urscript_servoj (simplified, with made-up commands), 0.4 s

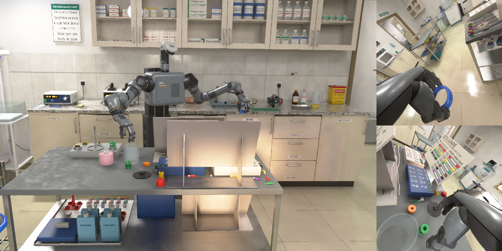R joints 27 48 11 79 57 -82 -23, 618 -509 171, -1 1 -100, 96 29 0, 68, tips 17 4 124, 27 89 125, 6 88 125, -13 40 67. L joints -39 37 56 126 69 -80 -11, 270 598 167, -1 0 -100, -99 -16 1, 50, tips 17 -13 123, 27 -80 124, 6 -79 124, -14 -43 56. Torso joints 698. Base. Camera 2237 -1050 656, -84 49 -24, 50 87 2
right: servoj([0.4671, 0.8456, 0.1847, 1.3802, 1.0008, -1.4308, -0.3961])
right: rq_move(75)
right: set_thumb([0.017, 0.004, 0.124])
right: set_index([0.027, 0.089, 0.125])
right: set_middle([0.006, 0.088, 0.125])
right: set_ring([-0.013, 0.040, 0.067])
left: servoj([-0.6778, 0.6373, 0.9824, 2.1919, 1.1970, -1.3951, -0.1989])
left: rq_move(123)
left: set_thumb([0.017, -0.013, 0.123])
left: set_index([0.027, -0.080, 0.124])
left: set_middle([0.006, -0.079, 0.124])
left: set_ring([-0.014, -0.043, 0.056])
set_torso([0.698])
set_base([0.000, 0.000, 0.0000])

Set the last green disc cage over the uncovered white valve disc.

right: servoj([0.5591, 0.7996, 0.1041, 1.0973, 1.0617, -1.3167, -0.6833])
right: rq_move(109)
right: set_thumb([0.017, 0.011, 0.124])
right: set_index([0.027, 0.082, 0.125])
right: set_middle([0.006, 0.079, 0.125])
right: set_ring([-0.013, 0.041, 0.067])
left: rq_move(163)
left: set_thumb([0.018, -0.030, 0.121])
left: set_index([0.026, -0.071, 0.123])
left: set_middle([0.006, -0.070, 0.122])
left: set_ring([-0.013, -0.043, 0.056])
